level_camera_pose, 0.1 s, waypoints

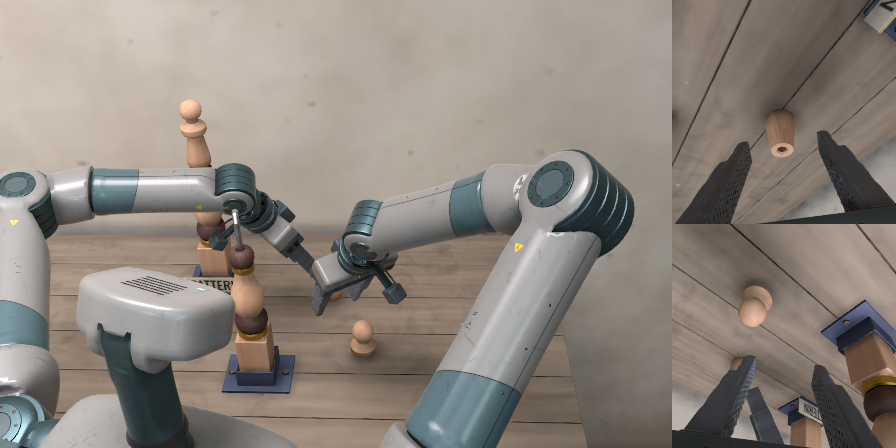R -51 924 1068, -25 87 43, -87 0 -49, 60. L -109 977 1234, 40 87 29, -59 0 81, 70. Base. Camera 1075, -3 58 81, 100 5 0
R487731517475587543413500451060 L473744559540587529441500581070 B500500500

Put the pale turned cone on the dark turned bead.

R487731517476587543413500451060 L476748559540587529441500581070
